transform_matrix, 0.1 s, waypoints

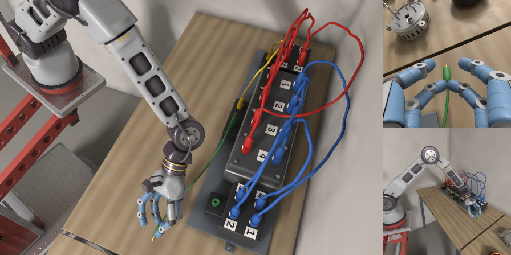R 131 -635 78, -70 -21 -69, -4 97 -25, 33, tips 18 -25 147, 18 25 147, -18 7 144, -18 -7 143. Base. Camera 30 -827 852, 41 34 -85, 64 -77 1
matrix: -0.718 -0.041 -0.695 0.131 0.146 0.967 -0.207 -0.635 0.681 -0.250 -0.688 0.078; gripper: 0.033; thumb: 0.018 -0.025 0.147; index: 0.018 0.025 0.147; middle: -0.018 0.007 0.144; ring: -0.018 -0.007 0.143
base: 0.000 0.000 0.000

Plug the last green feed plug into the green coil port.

matrix: -0.874 0.226 -0.430 0.165 0.364 0.891 -0.272 -0.641 0.322 -0.394 -0.861 0.102; middle: -0.018 -0.011 0.133; ring: -0.018 0.011 0.133
